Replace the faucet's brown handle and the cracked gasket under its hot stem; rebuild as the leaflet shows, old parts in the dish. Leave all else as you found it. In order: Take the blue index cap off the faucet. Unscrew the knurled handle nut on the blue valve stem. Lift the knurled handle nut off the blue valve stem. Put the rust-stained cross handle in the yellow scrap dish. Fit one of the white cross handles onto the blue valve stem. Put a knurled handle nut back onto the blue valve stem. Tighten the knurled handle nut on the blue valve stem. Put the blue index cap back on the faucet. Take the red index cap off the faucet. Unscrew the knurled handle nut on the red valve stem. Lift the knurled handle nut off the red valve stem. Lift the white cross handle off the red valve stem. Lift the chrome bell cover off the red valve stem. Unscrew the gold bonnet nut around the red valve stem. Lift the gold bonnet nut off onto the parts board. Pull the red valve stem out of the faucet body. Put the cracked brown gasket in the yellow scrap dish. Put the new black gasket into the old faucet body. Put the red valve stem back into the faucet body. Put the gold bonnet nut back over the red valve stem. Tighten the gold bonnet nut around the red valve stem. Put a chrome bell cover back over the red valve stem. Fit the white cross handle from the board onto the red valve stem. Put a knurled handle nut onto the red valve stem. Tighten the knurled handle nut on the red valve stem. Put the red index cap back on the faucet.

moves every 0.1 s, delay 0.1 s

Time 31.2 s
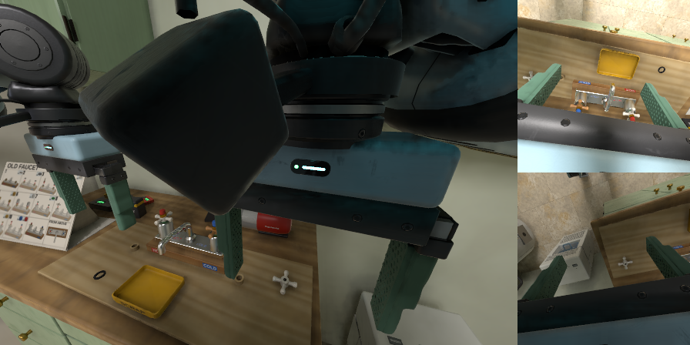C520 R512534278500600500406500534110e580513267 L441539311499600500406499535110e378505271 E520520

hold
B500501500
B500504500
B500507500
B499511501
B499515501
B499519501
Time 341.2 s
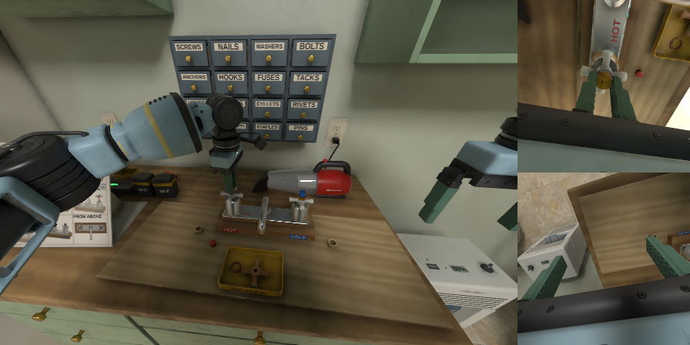C533 R588554300500600500401500513110e635527247 L483578353500600500479500402020e422536309 E507532

hold
hold
L500502500500523500500e500498500
L500502500500546500500
L500502500499555500500
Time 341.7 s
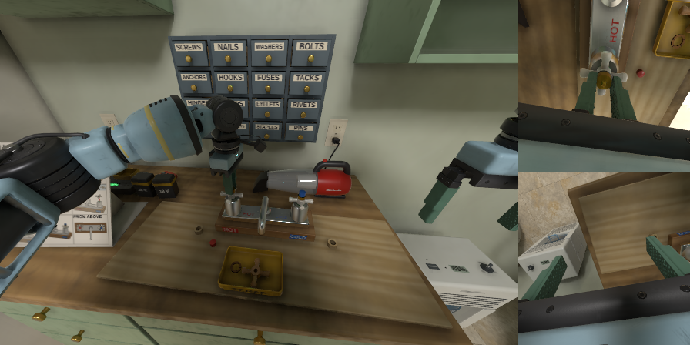C533 R588554300500600500401500513110e635527247 L483579353500600500467500406020e421536309 E507532

L500502500499556501500
L500501500500556501500e500501500
L500502500499556500500
L500502500499556501500
L500502500499555501500e501501500
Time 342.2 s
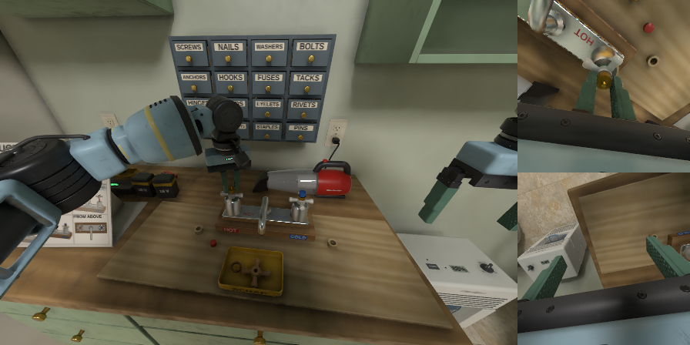C533 R588554300500600500401500513110e635527247 L483579353500600500402500480020e421537309 E507532

L500502500499556501500
L500502500499556501500
L499502500499555501500e500501500
L499502500500556500500
L499502500500556500500
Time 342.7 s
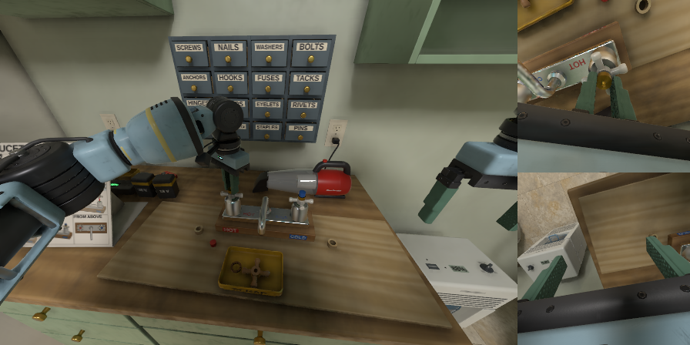C533 R588555300500600500401500513110e635527247 L483579353500600500433500574020e422538309 E507532

L499502500499556501500
L500502500499555501500e501500500
L499502500500555501500
L499502500500555501500
L499502500499556501500
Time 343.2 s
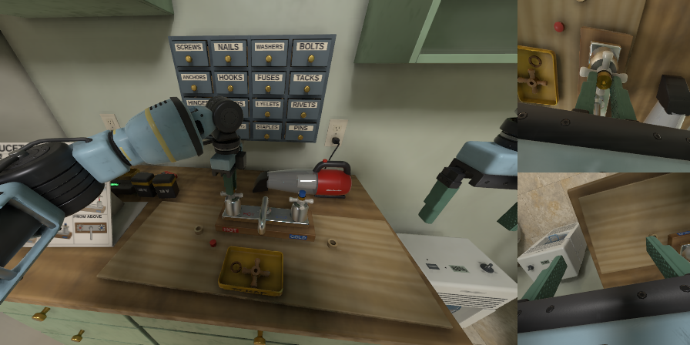C533 R588554300500600500401500513110e635527247 L483579353500600501529499596020e421539309 E507532

L499502500499555501500e502500501
L499502500499556501500
L500502500499555501500
L500502500499548501514
L500502500500509500509e500498500
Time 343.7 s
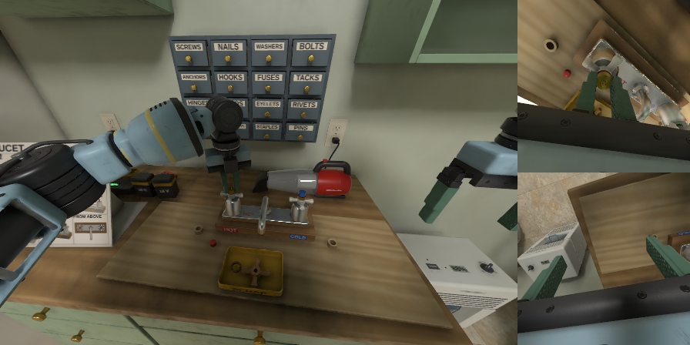C533 R588554300500600500401500513110e635527247 L483579353500600500597500523020e422540310 E507532

L500500501500468500500
L499499500500449500500
L500500500500444500500e499498499
L500500500501444500500
L500499500501444500500
